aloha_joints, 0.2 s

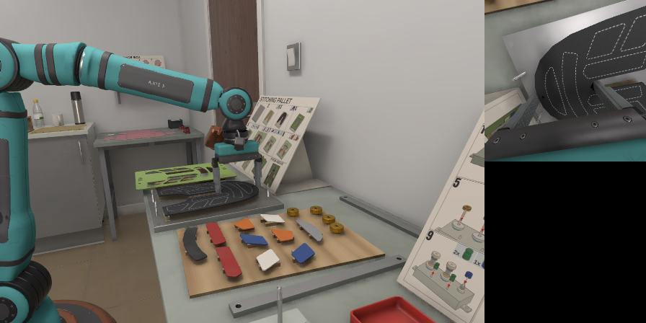R joints 30 3 103 0 73 -102, 601 -308 41, 0 0 -100, -95 30 0, 105. Camera 112 -980 310, 58 78 -24, 79 -61 -4
[0.518, 0.059, 1.803, -0.001, 1.277, -1.781, 0.95]

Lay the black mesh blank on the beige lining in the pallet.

[0.519, 0.061, 1.814, -0.001, 1.263, -1.783, 0.92]
